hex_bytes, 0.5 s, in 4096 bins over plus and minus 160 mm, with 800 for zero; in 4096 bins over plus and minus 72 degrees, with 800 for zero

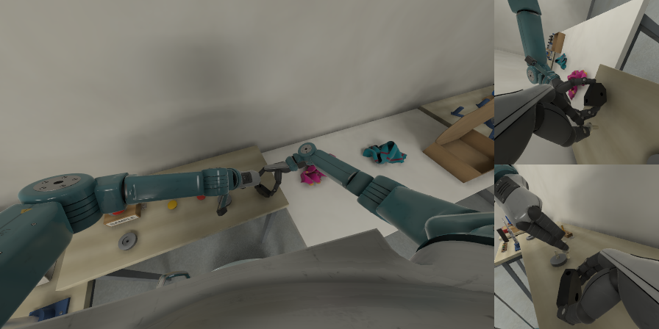R 70 600 319, -37 63 -69, -84 9 53, 51, tips 15 13 125, 21 80 126, 4 78 125. L -2 543 322, -13 87 47, -97 0 -25, 0, tips 18 -36 124, 16 -56 126, 6 -46 62. Base. Camera 651, 0 80 59, 100 0 0

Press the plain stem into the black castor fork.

75D7BA8947EF88589B9EC7FA80C8018008008008008008008F057C7C18767FF8CBFFF7F98078017FA7F8806800800800800800800
